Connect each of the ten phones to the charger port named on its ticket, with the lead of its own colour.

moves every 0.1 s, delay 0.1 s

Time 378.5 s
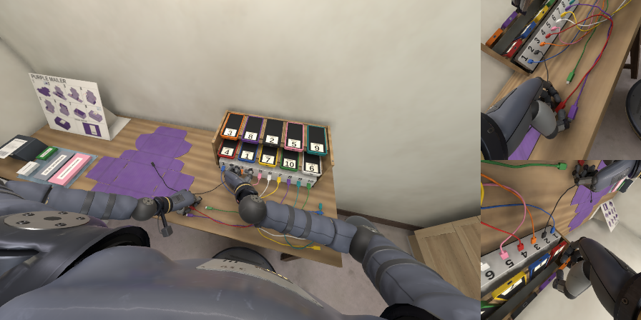C555 R507629330534527590412543520007t517531607i518562608m507544574r490540566l478539560e586615264 L452672306506600505425507434007t517469605i518437608m506457574r490460566l479461559e376568276 E514555

Li500505500
Lt500502500i500501499
Lt501500499i501503498m500500498r500500498l500500498
Lt501499499m500500497r500500497
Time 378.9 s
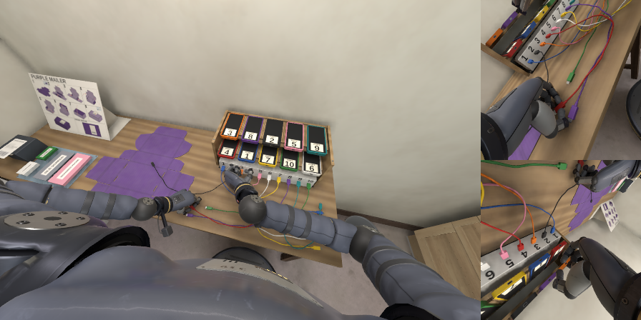C555 R507629330534527590412543520007t517531607i518562608m507544574r490540566l478539560e586615264 L452672306506600505425507434003t517467605i518441607m506457574r490460566l479461559e376568276 E514555

Lt500498500m500500497l501500497
Lt500498501m500500497r500500497
Li500503500m500500497r500500497l501499498
L501501500m500500497l500500498
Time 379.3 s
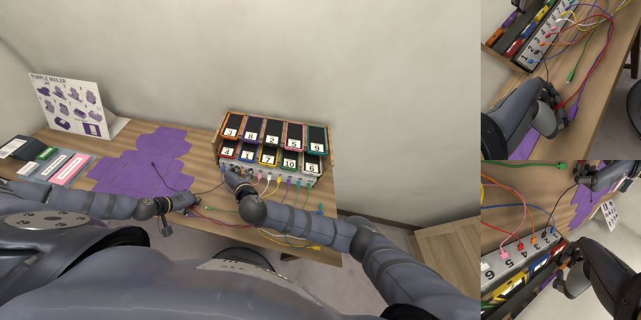C555 R507629330534527590412543520007t517531607i518562608m507544574r490540566l478539560e587615264 L452672306506600505425507434001t517466605i519441607m507457570r491460562l479461556e376568276 E514555

L500498500t500498500i500504499m500500497r500500497l500500498
L500494500
L500491500t501496499m500499498r499499498l500499498
L500490499
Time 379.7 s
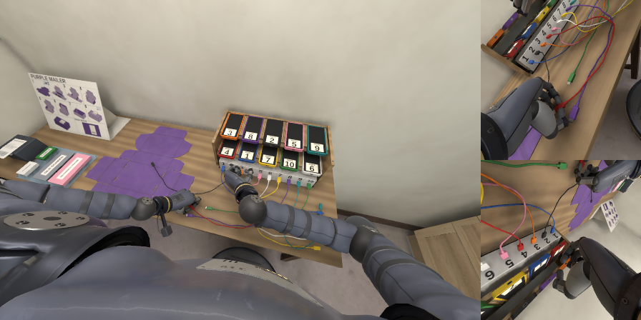C555 R507629330534527590412543520007t517531607i518562608m507544574r490540566l478539560e587615264 L452670306506600505425507434001t517466606i518442608m507457566r491460559l479461554e376568276 E514555

L500490499
L501490500i501504498m500499499r500499499l500499499
hold
L500498500
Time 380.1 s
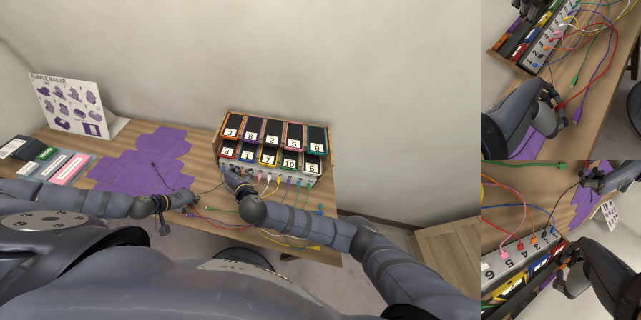C555 R507629330534527590412543520007t517531607i518562608m507544574r490540566l478539560e586615264 L452666306506600505425507434002t517466606i518442608m507455565r490459558l478459552e375565275 E514555

hold
hold
L501493502499503500500t501494497i501506497l500500501
L502485504498506499500t502488494i502512494m500501501r500500501
L503481505498507499500t503481489i504518489
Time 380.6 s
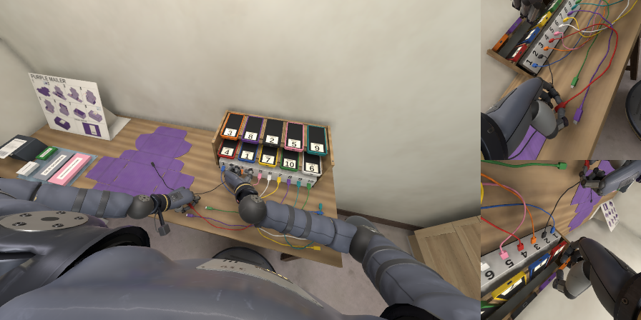C555 R507629330534527590412543520007t517531607i518562608m507544574r490540566l478539560e587615264 L452665306506600504424507435002t517465606i519442608m507455565r490458557l478459552e375563275 E514555

L502482504498508499500t503479487i504519487m500500499r500499499l501500499
L503481504498508499500t503478486i504520486
L503481504498508499500m500499498
L504483504498507499500i504520486r500499499l500499499
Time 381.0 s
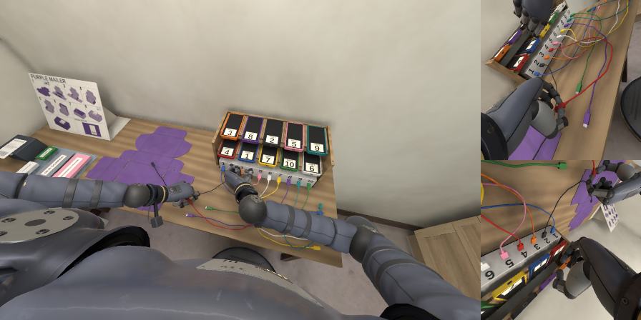C555 R507629330534527590412543520007t517531607i518562608m507544574r490540566l478539560e586615264 L453657308507600500418506444001t517465606i519443608m507455564r490458557l479459552e373557275 E514555

L504485506499507499500
L505487506499508500500
L505487506499508500500
L506487506498509499500
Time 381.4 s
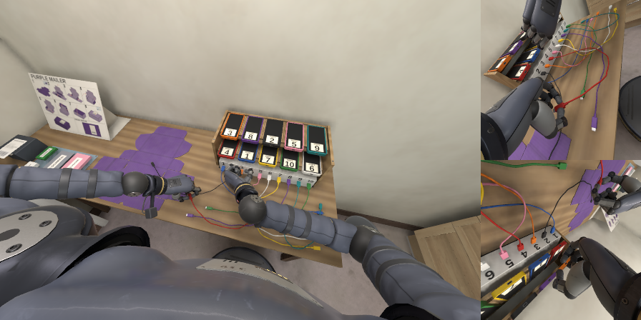C555 R507629330534527590412543520007t517531607i518562608m507544574r490540566l478539560e586615264 L455651310509600498413507451001t516465606i519442609m507455563r490457556l478458551e373554275 E514555

L510485510498513499500
L516484515498517500500
L519485519499518500500e512502528
L520489520499518499500
